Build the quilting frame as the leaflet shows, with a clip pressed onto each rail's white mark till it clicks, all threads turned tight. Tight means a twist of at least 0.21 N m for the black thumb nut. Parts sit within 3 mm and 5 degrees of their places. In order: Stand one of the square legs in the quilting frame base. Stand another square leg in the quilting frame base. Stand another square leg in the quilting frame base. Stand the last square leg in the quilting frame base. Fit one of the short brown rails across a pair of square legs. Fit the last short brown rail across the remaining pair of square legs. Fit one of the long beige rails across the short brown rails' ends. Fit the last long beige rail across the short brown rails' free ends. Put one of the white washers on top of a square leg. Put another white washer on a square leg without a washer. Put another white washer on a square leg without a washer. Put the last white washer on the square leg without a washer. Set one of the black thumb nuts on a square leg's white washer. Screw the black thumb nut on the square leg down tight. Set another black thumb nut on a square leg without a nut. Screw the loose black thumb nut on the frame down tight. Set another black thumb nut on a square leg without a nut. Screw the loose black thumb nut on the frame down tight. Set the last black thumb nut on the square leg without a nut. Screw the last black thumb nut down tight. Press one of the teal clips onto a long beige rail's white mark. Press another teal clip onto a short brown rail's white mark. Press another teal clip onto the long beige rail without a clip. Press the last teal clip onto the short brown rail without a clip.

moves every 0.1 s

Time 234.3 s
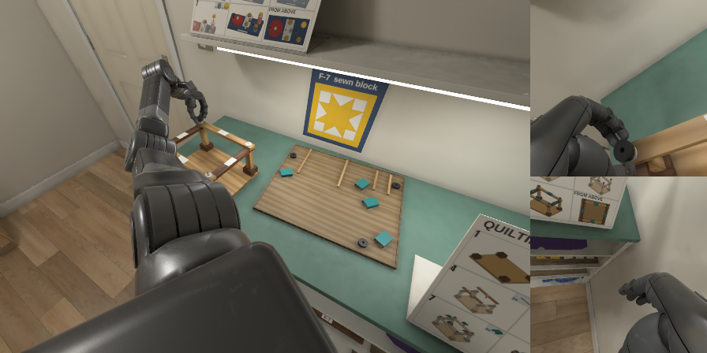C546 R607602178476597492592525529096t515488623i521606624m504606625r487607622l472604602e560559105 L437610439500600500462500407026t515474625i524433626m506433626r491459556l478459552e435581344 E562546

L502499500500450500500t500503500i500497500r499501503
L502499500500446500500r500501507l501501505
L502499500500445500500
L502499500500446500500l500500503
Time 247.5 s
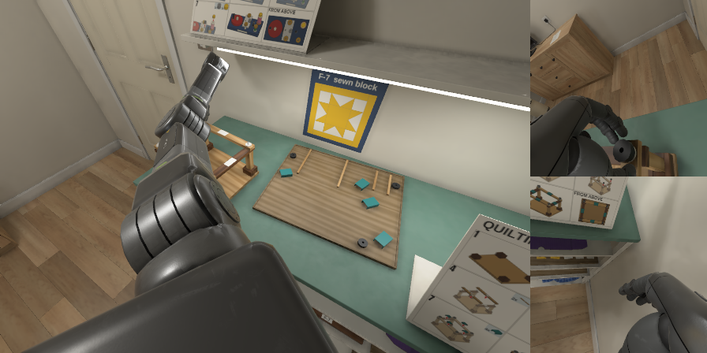C546 R607602178476597492592525529096t515488623i521606624m504606625r487607622l472604602e559559105 L437611439500600500599500484032t515477624i524429625m507430625r490459566l479461560e453570356 E562546

L502499500500503500500m500505500
L502499499500507500500t500496500i500504500m500504500
L502499499500514500500t500496500i500504500m500499500e485513491
L502499499500521500500t500501500i500504500
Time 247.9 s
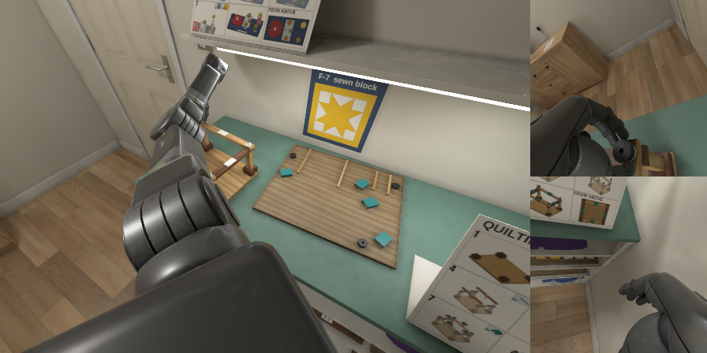C546 R607602178476597492592526529096t515488623i521606624m504606625r487607622l472604602e559559105 L437611439500600500597500474024t515473624i524434625m507434625r490459566l479461560e450572354 E562546

L501499499500524500500i500504500
L501499499500525500500t500495499i499501499m499504499
L502499499500530500500t501489498i499503499m499506499r500500497l500500497
L502499499500542500500t501488498
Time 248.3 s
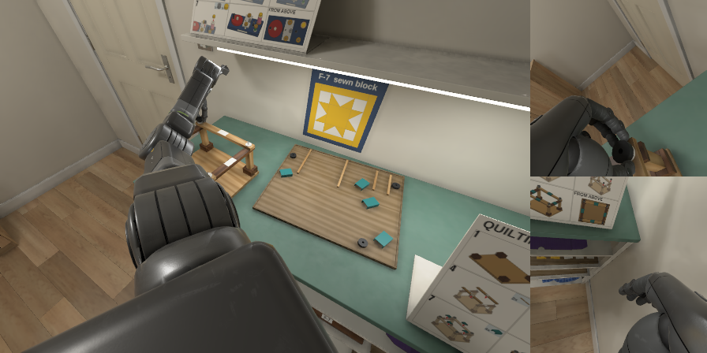C546 R607602178476597492592525529096t515488623i521606624m504606625r487607622l472604602e559559105 L437611439500600500581499441022t516472624i524435625m506435625r490459565l479461559e442580348 E562546

L501499499500553500500i499505499m500505499r500500497
L499499499501558500500t499490497i499506498m500506498r500500497l501499498
L499499499501557500500t499488496i499507498m500507497l501499498
L500499500501556500500t499487496i499507498r500500497l501499498
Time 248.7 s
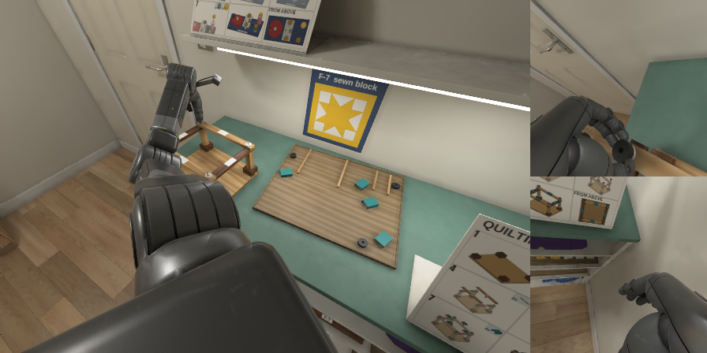C546 R607602178476597493592525529096t515488623i521606624m504606625r487607622l472604602e560559105 L437611439500600500518500402020t516471624i523436625m506435625r490459561l479460556e436587341 E562546

L501498500500554500500r500500497l500500498
L502498500500546500500l500500498
L502498500501540500500t498487496r500499497l500500498
L502498500501536500500
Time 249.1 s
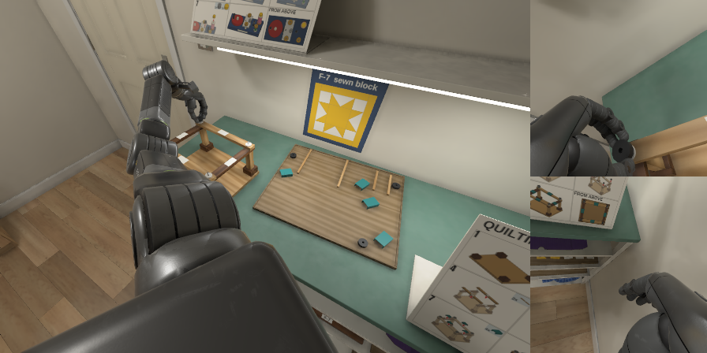C546 R607602178476597492592526529096t515488623i521606624m504606625r487607622l472604602e560559105 L436611439500600500454500411020t516471624i523436625m506435625r490459558l479460553e436579345 E562546

L501498500500528500500l500499498
L501498500500514500500r499499498
hold
hold
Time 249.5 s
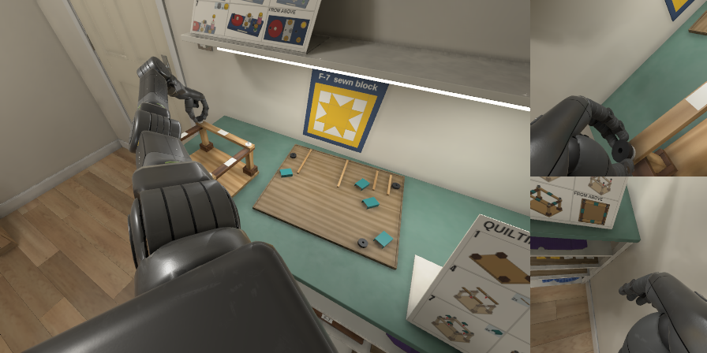C546 R607602178476597492592526529096t515488623i521606624m504606625r487607622l472604602e560559105 L436611439501600500433500426020t515471624i523436625m506435625r490458556l479459551e439570350 E562546

L501498499
hold
hold
Lt500494498i500503499m500504498
L502498500500497500500t500499500i500500501m500501500
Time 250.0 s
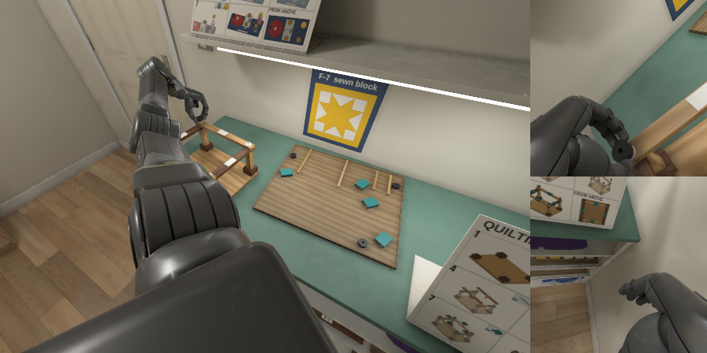C546 R607602178476597492592525529096t515488623i521606624m504606625r487607622l472604602e560559105 L436611439501600500434500425021t515471624i524436625m506435625r490458556l478459551e439570350 E562546

L502499500502486500500t500501500i500499500m500499500
L502499499503475499500t500501500i500498500m500498500
L501499498504469498500t500502500i500497500m500498500
L502498498504465498500t500502500i500497500m500497500
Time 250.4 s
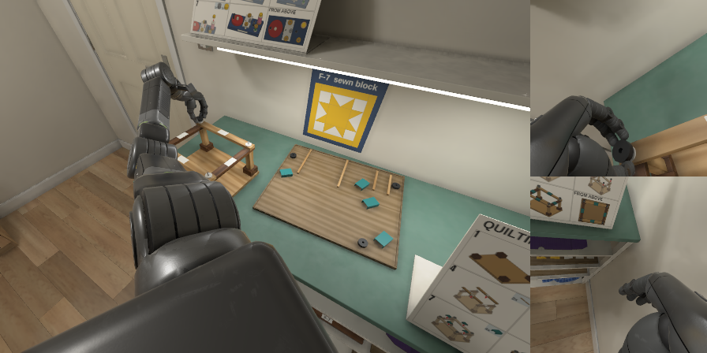C546 R607602178476597492592525529096t515488623i521606624m504606625r487607622l472604602e560559105 L437611439501600504458504410025t515473624i524434625m506433625r490458556l478459551e436582343 E562546

L502499499503457499500t500502500e503532484
L503499500502449500500t500502500i500498500r500501502l500501502
L504499500501444500500m500499500r500501504l500501503
L503499500500442500500i500498500r500503504
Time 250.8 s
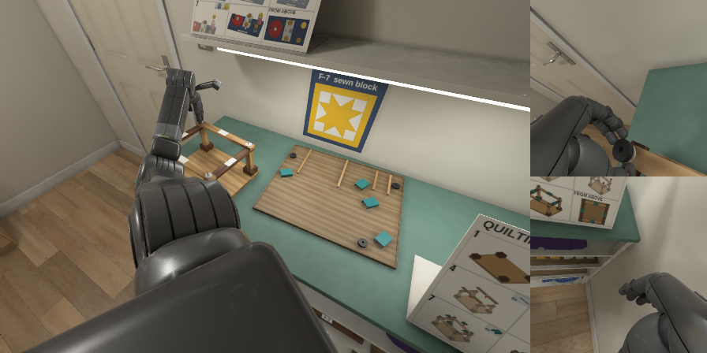C546 R607602178476597492592525529096t515488623i521606624m504606625r487607622l472604602e560559105 L437611439498600507532507405030t514476624i524431625m506431625r490459559l478460553e438592339 E562546

L503499501500440500500r500501506l501501505
L502498502500442500500t501501500
L501498501499451501500l500500503
L500498500499461501500r500500502l500500502
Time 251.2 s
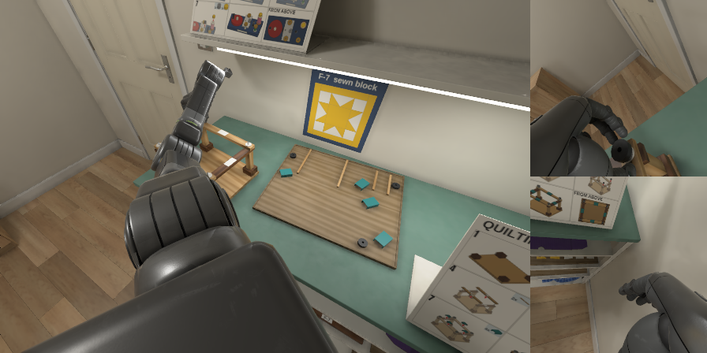C546 R607602178476597492592526529096t515488623i521606624m504606625r487607622l472604602e559559105 L437611439494600504587507451031t515476624i524430625m506430625r490460564l478460558e447586348 E562546

L501498499500468500500r500500502l500500502e520472522
L500498499500474500500
L499497499500484500500
hold
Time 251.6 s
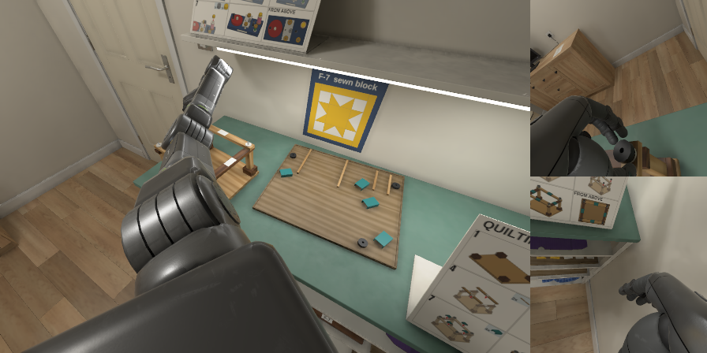C546 R607602178476597492592525529096t515488623i521606624m504606625r487607622l472604602e559559105 L436611439493600502598507480031t515476624i524430625m506430625r490460566l478461559e455576355 E562546

hold
hold
L502499500500501500500t500496500i500504500m501504500
L503499500500502500500
L503499499500503500500i500504500m500505500
